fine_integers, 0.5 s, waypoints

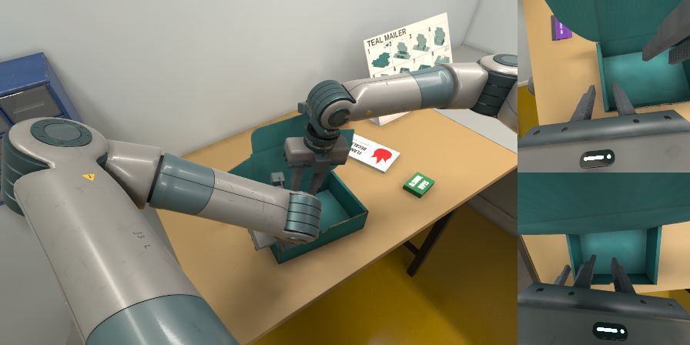R 576 16 124, 9 13 -99, -17 -98 -14, 36. L 532 120 64, 49 2 -87, 5 -100 0, 41. Base. Camera 141 252 692, 68 -20 -71, -34 -94 -6
57613,1592,12448,-29906,2646,-1213,3636,53160,12004,6412,-30290,-780,-7885,4090,0,0,0

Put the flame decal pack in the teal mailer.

57576,-5744,12379,-28852,8770,-1056,5051,53871,15011,12204,-30769,-758,-5828,5306,2,1,0
